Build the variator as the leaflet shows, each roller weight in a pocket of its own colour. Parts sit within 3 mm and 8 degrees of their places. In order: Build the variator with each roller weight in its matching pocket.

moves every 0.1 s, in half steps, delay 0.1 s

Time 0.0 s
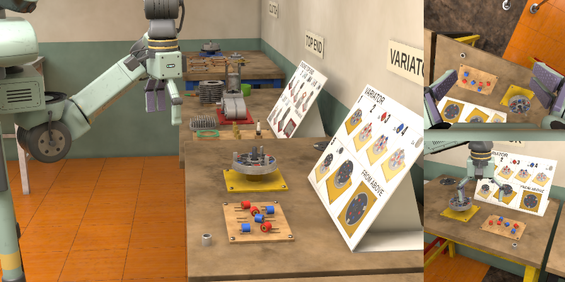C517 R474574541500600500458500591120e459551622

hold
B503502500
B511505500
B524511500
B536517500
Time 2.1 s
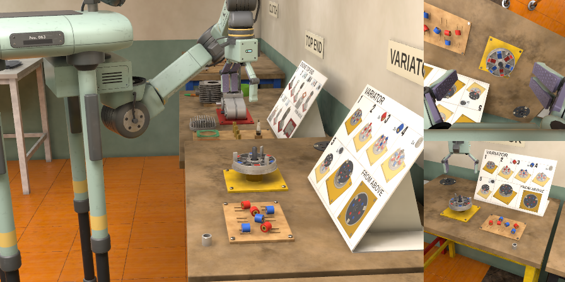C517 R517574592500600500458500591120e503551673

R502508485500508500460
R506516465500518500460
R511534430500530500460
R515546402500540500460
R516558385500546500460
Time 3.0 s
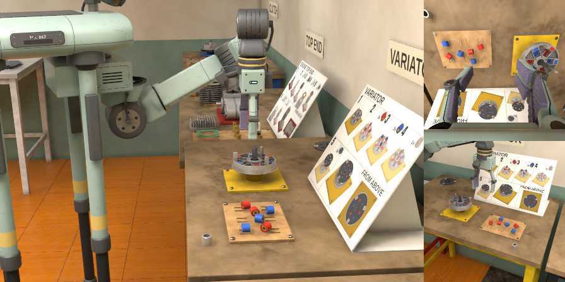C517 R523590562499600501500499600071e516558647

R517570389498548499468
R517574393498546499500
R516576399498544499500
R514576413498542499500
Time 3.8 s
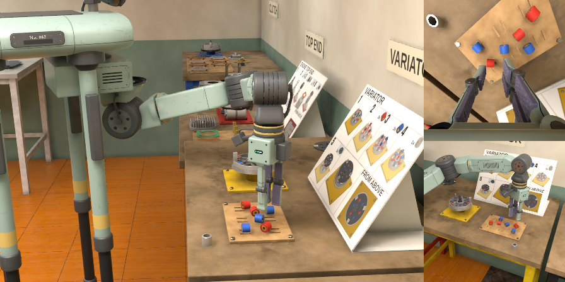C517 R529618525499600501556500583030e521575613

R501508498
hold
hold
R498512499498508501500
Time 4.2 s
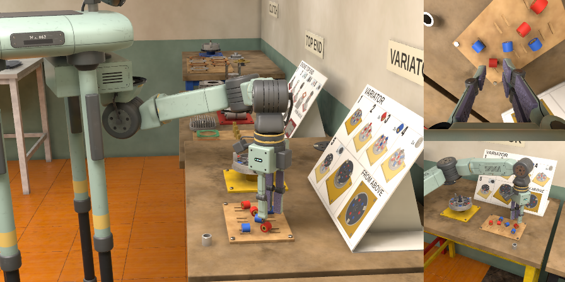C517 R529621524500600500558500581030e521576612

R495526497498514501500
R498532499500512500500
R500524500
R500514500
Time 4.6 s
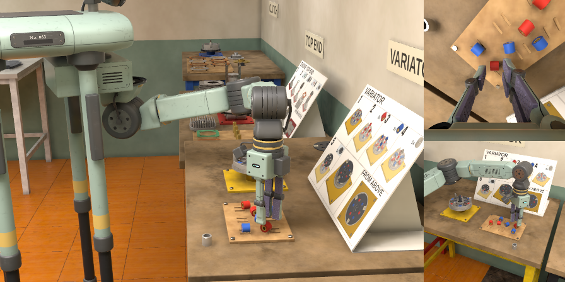C517 R529625524500600500564500577030e522579613

R500508500
hold
hold
R500500500500500500484
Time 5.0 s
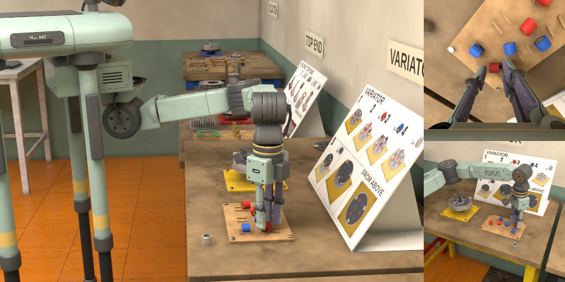C517 R529627524500600500564500577030e522580613

hold
hold
hold
hold
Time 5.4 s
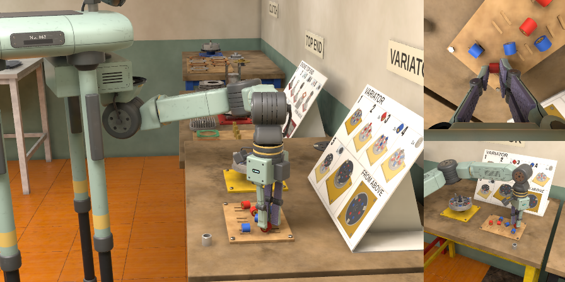C517 R529627524500600500564500577017e522580613

hold
R500500500500500500496
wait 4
R500490500
R500480500
R500468500
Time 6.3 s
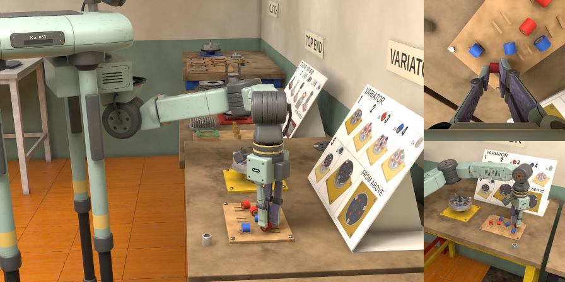C517 R529626524500600500564500577017e522579613

R499460504
R498452530500498500500
R497450559500496500500
R494452593500494500500
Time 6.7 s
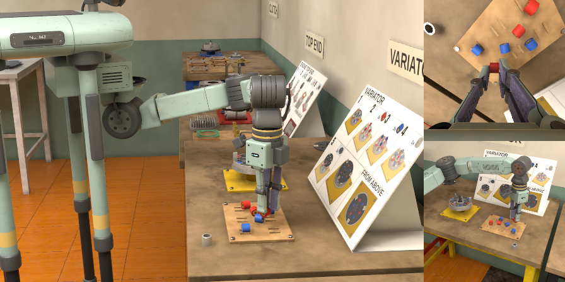C517 R528617527500600500563500577017e521575614

R490456609501492502500
R491464619501490502500
R490470622502490501500
R491476626502490501500
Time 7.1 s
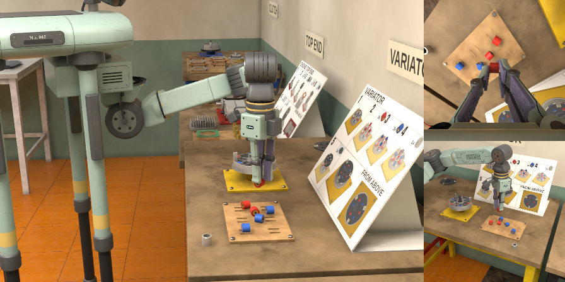C517 R526609549501600499559500581017e522571634

R491478626502488501500e475478622
R490484624501488502500e461470624
R489486626501490502500e455480624
R489492626501490502500
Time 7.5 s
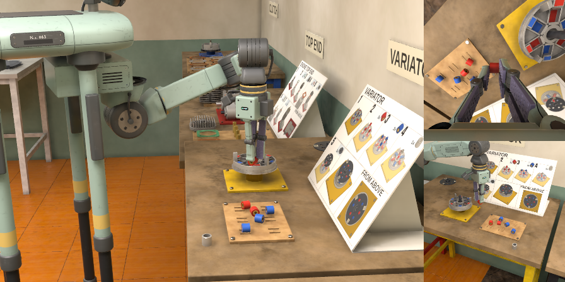C517 R524605575501600499552500585017e517567659

R490496624503490503500
R493502617502490501500e441502605
R493506604502492501500e432488595
R495510574501494502500e447494568
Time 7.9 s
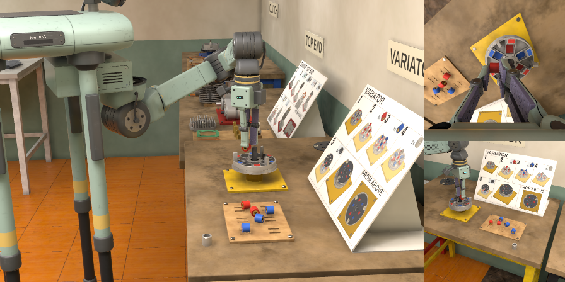C517 R522604599501600499546500589017e507568682

R496512545501496502500
R499508519
R500504506
hold
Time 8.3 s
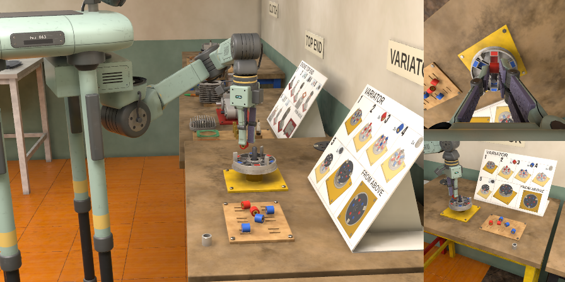C517 R521606607500600500544500590017e499568692

R500500500
hold
hold
hold
R499500498
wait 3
R500516500
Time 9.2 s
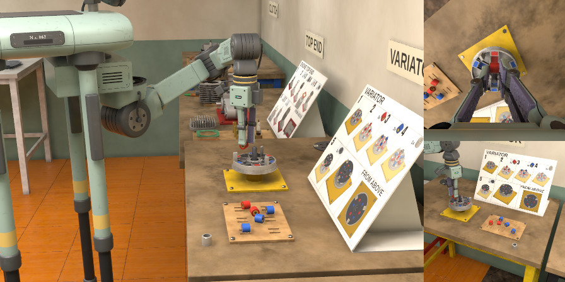C517 R521606607500600500544500590017e499568692

R498530499
R498536499
R500528500
R501522502
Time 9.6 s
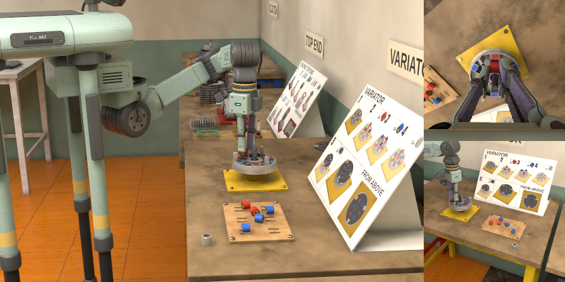C517 R520612607500600500544500590017e500570692

R500518500
R500516500
R500510500
hold
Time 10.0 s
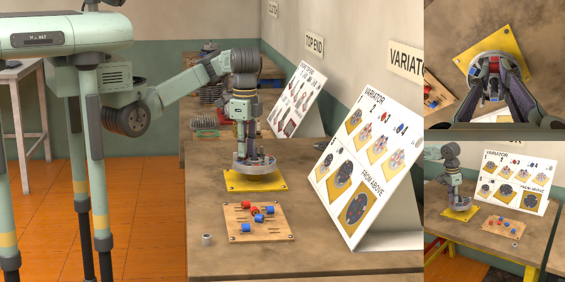C517 R521615607500600500544500590017e500572693

R500502500
hold
hold
R500498500500500500510
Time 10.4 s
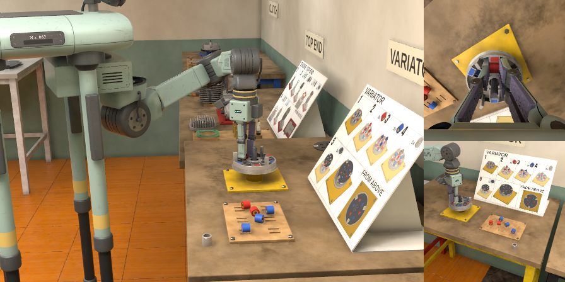C517 R521616607500600500544500590017e500573693

R500498500500500500505
hold
hold
hold
R500490500
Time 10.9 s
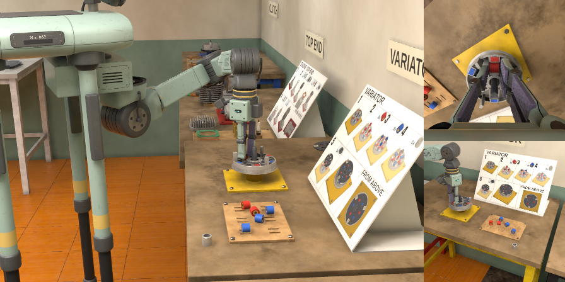C517 R521615607500600500544500590022e500573693

R500476500
R499460498
R494454495500500500504
R467464479500494500500
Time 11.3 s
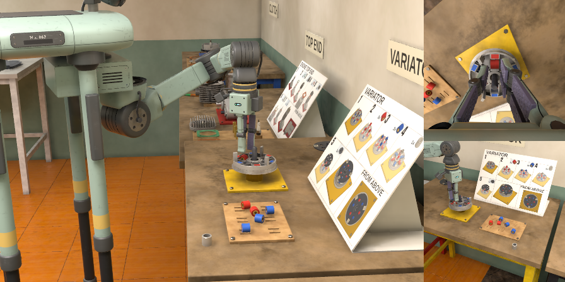C517 R520610607500600500544500590022e500571692

R437482456500488500500
R426496424502478499500e515444445
R432502397500470500500e537452414
R452508379500468500500e564484385
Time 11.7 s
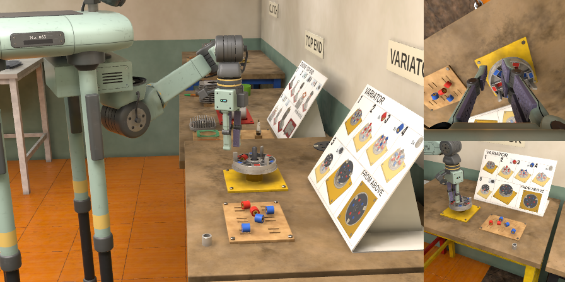C517 R509606595501600500534499594026e501563686

R470514371499468502500e572508370
R492522365498466501500e562512363
R511526366498464501500e552522364
R535534371498466501500e537522377
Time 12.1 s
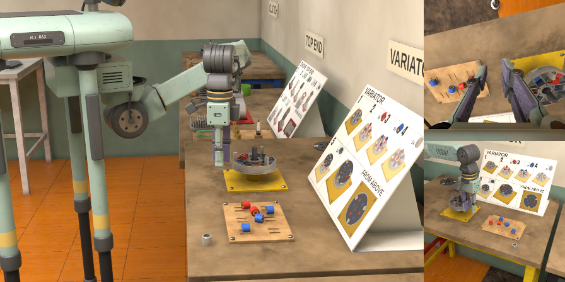C517 R504609569500600501511499599026e514561661

R555540382498466501500e523518393
R572542406498468499500
R576540434498472499500
R564532462498480499500
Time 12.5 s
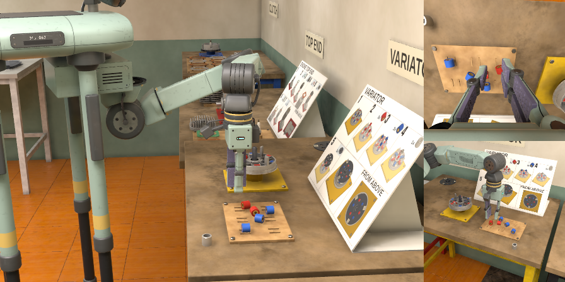C517 R516617548499600501489499599026e520564638

R545522483499488498500
R524510495499494496500
R510504499
hold
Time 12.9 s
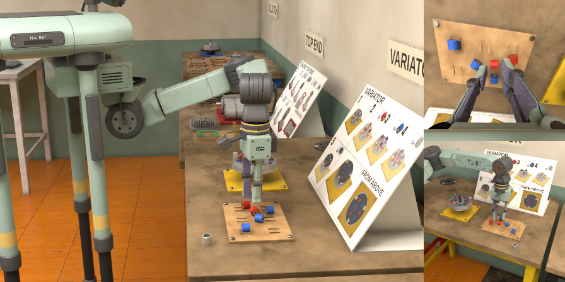C517 R523621544500600500480500598026e521567634

hold
R502512499500502500497
R502524501
R502530501
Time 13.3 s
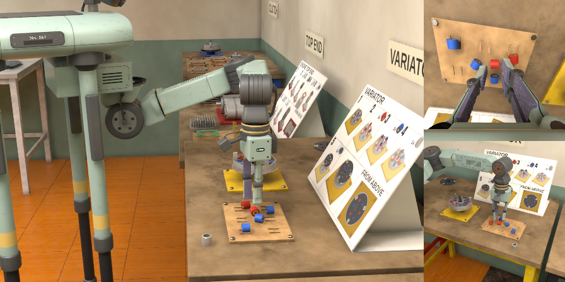C517 R524622544500600500481500598024e521567634

R500522500
R500514500
R500508500
R500504500
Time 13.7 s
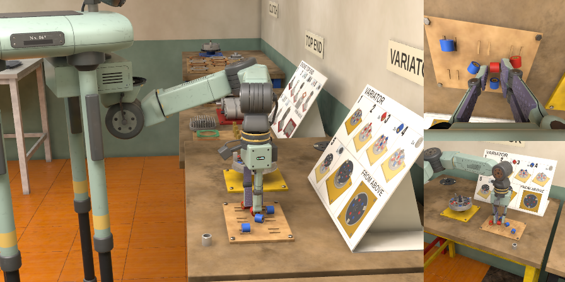C517 R524626544500600500481500598023e522570634

R500502500
R500500500500500500491
hold
hold
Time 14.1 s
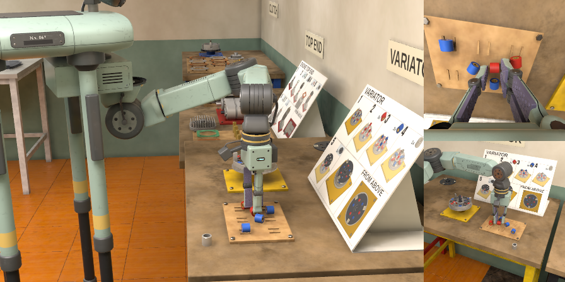C517 R524627544500600500481500598020e522570634

hold
hold
R500500500500500500496
hold
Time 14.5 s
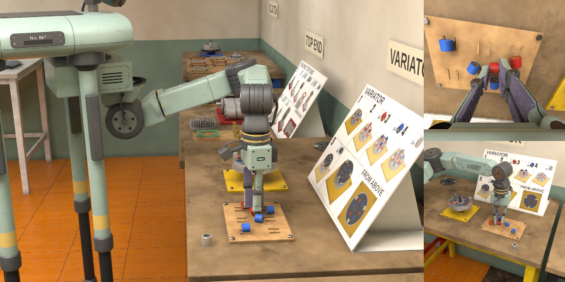C517 R524627544500600500481500598016e522570634

hold
R500492500
R500482500
R500468500
R501460504500498500500
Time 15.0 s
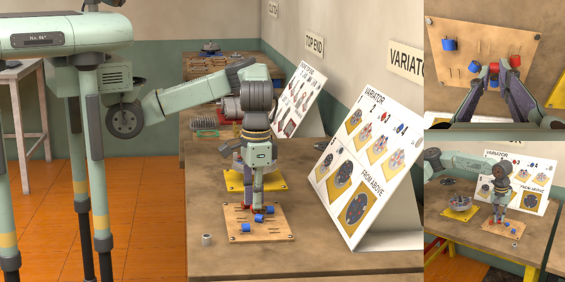C517 R524624544500600500481500598016e522569634

R502450522500484500500
R505444546500466500500
R507446575500442500500e485470571
R509452593501422502500e486486587
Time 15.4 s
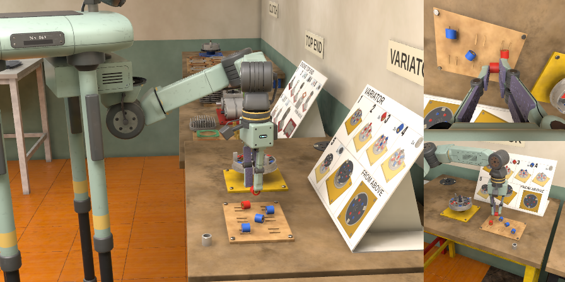C517 R524614550501600500466501594016e520564639

R510460605501412502500e477484599
R510468612501408502500e468482603
R510474614502408499500e468498603
R510484612501410502500e464502598
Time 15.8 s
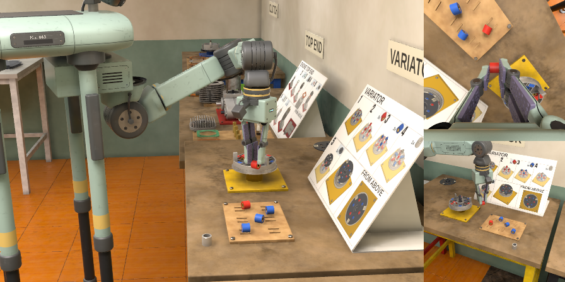C517 R526606572500600499418501557016e515560658

R512496605501416502500e456496592
R511502595502424501500
R505510567502444501500
R504512541502466499500
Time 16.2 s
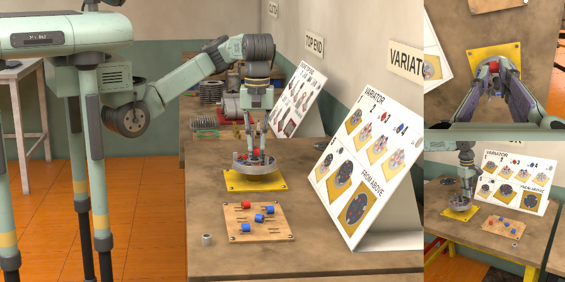C517 R528605592500600500400500504016e506559677

R503510516500486500500
hold
hold
R499500498500500500500
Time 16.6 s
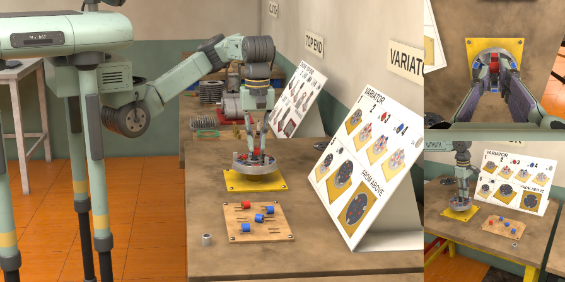C517 R528606596500600500400500494016e502559682

hold
R500502500
R500514500
R498526501
R498530501
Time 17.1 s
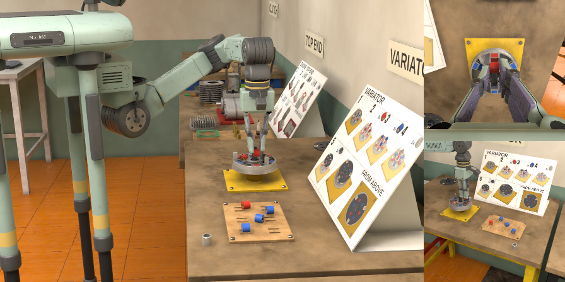C517 R528608596500600500400500494016e503559682

R501526502
R500522500
R500520500
R500516500
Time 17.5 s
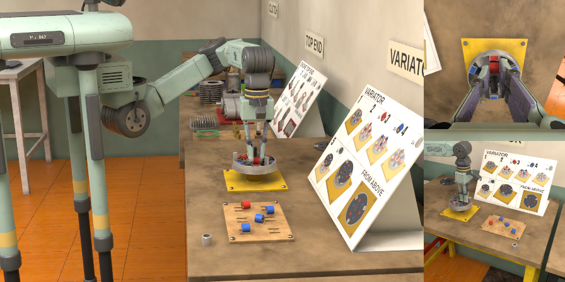C517 R528613596500600500400500494016e503561682

R500510500
R500506500
hold
hold
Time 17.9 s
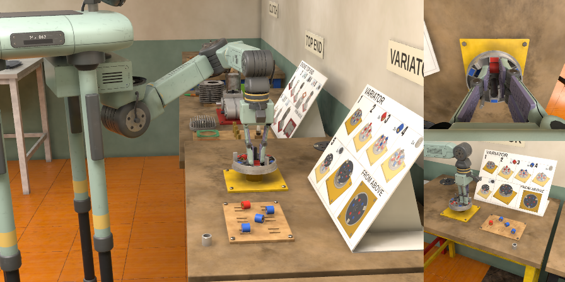C517 R528616596500600500400500494016e504562683

hold
R500500500500500500510
R500500500500500500505
hold
hold
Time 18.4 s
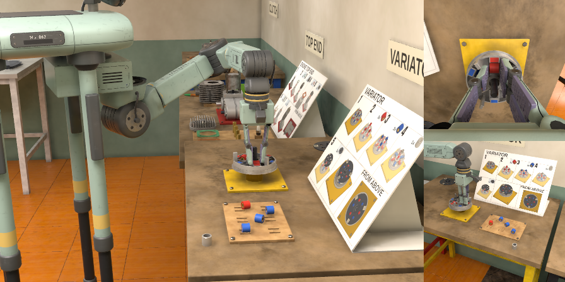C517 R528616596500600500400500494022e504562683

R500494500
R500482500
R500468500
R500454500
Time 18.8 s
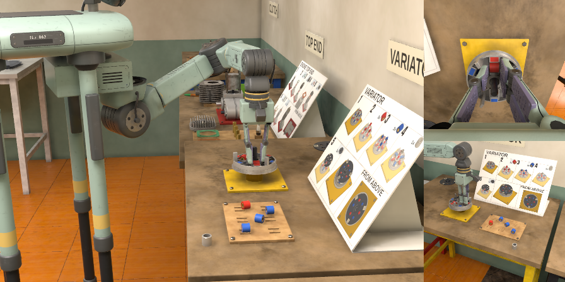C517 R528614596500600500400500494021e503562683

R497458482500498500508e510492478
R489474447500494500500e534508452
R481496414500488500500e544504424
R475510395502482499500e548502407
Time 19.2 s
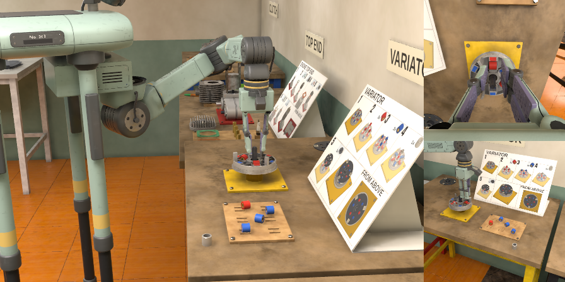C517 R527606591500600499400500492027e506561678

R473520387500478500500e549510396
R474532383500476500500e544512393
R477542392500476500500
R479550406498478501500
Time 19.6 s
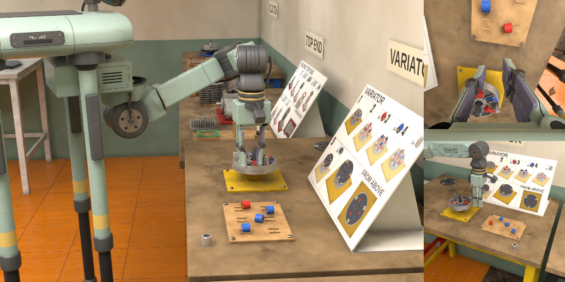C517 R522610569500600500402500478030e516562658

R484550430498482499500e523536437
R492540459498488499500e522546462
R497526482e514532483
hold
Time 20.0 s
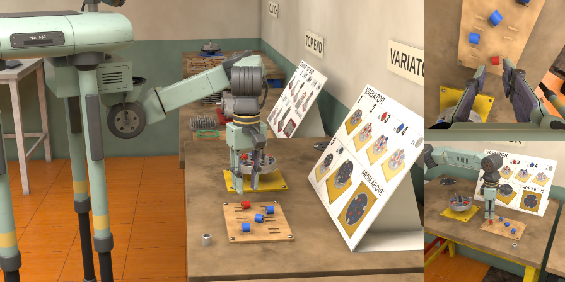C517 R519619554500600500406500466030e520567644

hold
hold
hold
hold
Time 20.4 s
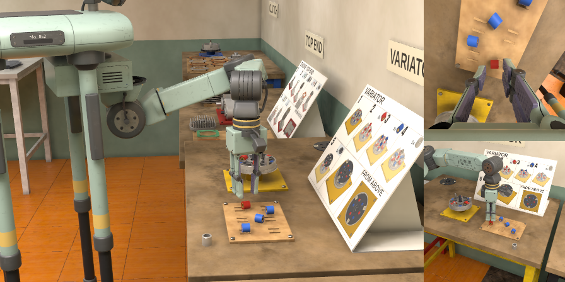C517 R519621553500600500406500465030e521568643

R498512501500496500500
R499524502500494500500
R499528502
R500522500500498500500
R500514500
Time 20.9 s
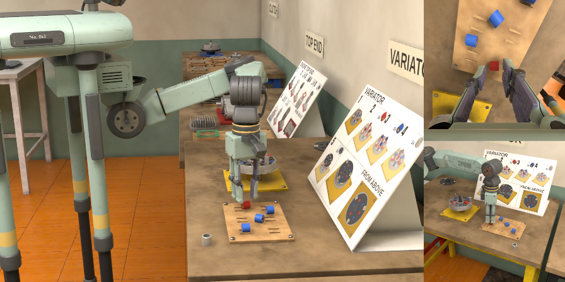C517 R519624554500600500407500463030e521570644

R500508500
hold
hold
R500500500500500500484
